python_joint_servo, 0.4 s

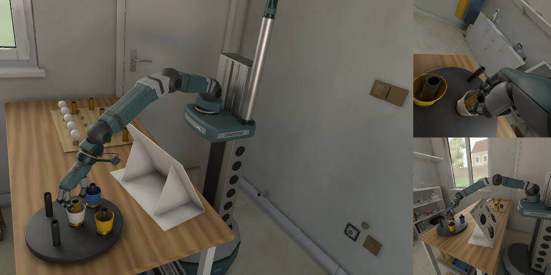R joints -27 66 49 27 0, 747 359 112, 0 0 -100, 90 45 0, 20, tips 15 27 124, 21 63 126, 4 61 125. Torso joints 614. Base. Camera 869 1206 796, -51 -74 -44, -85 50 14
arm.servo_j([-0.463, 1.156, 0.864, 0.477, 0.000])
arm.gripper.move(0.020)
arm.move_thumb(0.015, 0.027, 0.124)
arm.move_index(0.021, 0.063, 0.126)
arm.move_middle(0.004, 0.061, 0.125)
torso.move(0.614)
base.move(0.000, 0.000, 0.000)

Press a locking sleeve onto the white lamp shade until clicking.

arm.servo_j([-0.463, 1.176, 0.850, 0.471, 0.001])
arm.gripper.move(0.004)
arm.move_thumb(0.020, 0.069, 0.104)
arm.move_index(0.019, 0.034, 0.113)
arm.move_middle(0.005, 0.049, 0.120)
